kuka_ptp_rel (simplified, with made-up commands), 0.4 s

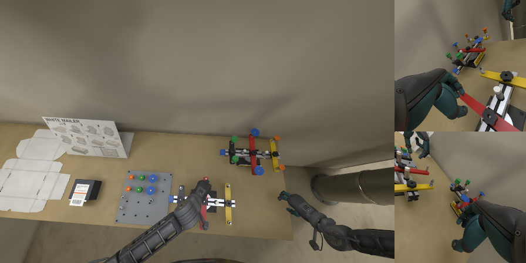R joints -42 102 -49 119 -78 -39 147, 156 -428 1053, 1 0 -100, 93 38 1, 38, tips 15 20 124, 24 73 126, 6 74 125, -10 40 66. L joints -15 21 -56 117 163 58 -153, 232 -36 1049, 0 0 -100, -81 59 0, 27, tips 15 -26 124, 24 -67 125, 6 -68 126, -10 -40 66. Torso joints 695. Base. Camera 219 -3 1836, 40 -2 -92, -5 -100 0

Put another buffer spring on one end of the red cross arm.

R: PTP_REL {A1 0.00, A2 -0.06, A3 0.02, A4 -0.05, A5 -0.02, A6 0.04, A7 -0.01}
R: GRIP(37.9)
L: PTP_REL {A1 -9.34, A2 13.19, A3 8.08, A4 8.22, A5 -1.36, A6 -5.24, A7 8.65}
L: GRIP(27.0)
